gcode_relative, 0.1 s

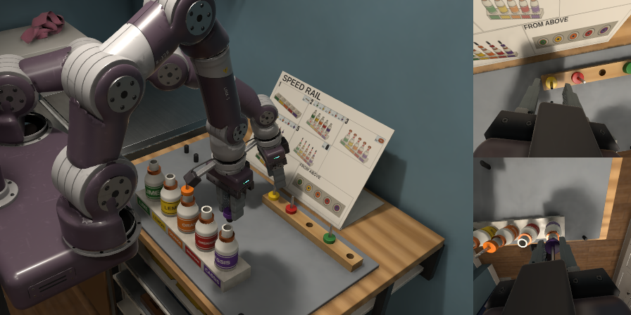R 369 -156 1059, 9 1 -100, 11 -99 0, 29. L 628 -31 955, 24 -8 -97, -36 -93 -1, 47. Base. Camera -188 -831 1806, 53 63 -57, 78 -62 4

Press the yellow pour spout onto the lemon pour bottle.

T1 G91 G1 X-2.6 Y-0.4 Z-4.5 A0.0 B0.0 C0.0 S19.1
T2 G91 G1 X0.5 Y-0.2 Z-12.4
